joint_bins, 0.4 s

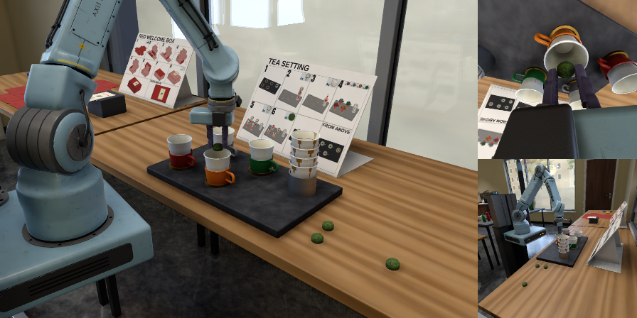R joints -35 33 -35 125 26 38 100, 462 58 112, 0 0 -100, -70 72 0, 25. Torso joints 528. Base. Camera -80 -750 505, 54 74 -41, 80 -59 -1

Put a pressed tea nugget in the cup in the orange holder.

138 138 140 131 145 113 120 66 128 128 128 128
